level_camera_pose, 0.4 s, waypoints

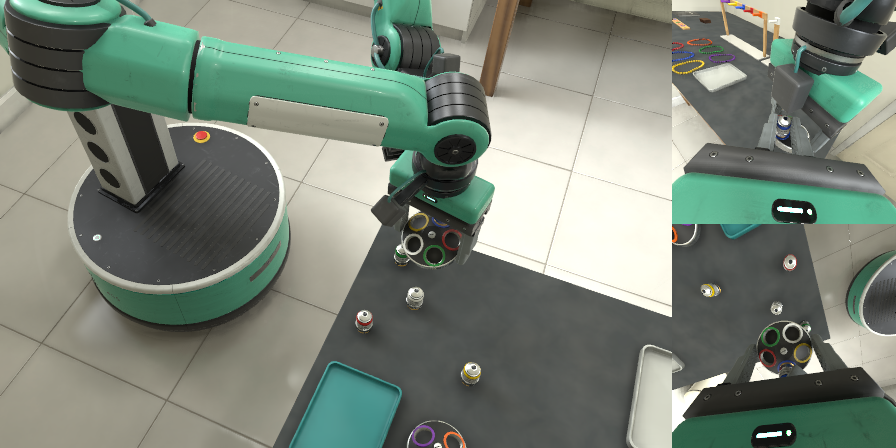R 120 638 458, 3 100 3, -82 1 58, 80. L 133 603 483, 20 41 -89, -98 0 -22, 20. Camera 1548, 0 80 60, 100 0 0
R530660364503600503418501558080 L533651371520541411402500478020

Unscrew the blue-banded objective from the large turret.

R531660364502600504409500541070 L533651371517540410402500481031
